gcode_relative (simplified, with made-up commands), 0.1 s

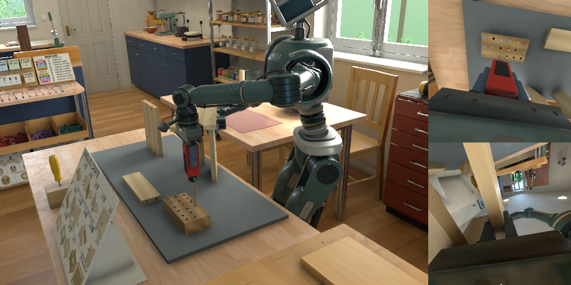R 377 31 191, 0 100 0, -100 0 1, 18. L 434 400 230, 0 0 -100, 42 -91 0, 42. Base. Camera 311 1535 737, 4 -93 -37, -100 -2 -5

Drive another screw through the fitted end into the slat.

T1 G91 G1 X0.0 Y0.0 Z0.0 A0.0 B0.0 C0.0 S0.0
T2 G91 G1 X0.0 Y0.0 Z0.0 A0.0 B0.0 C0.0 S31.9
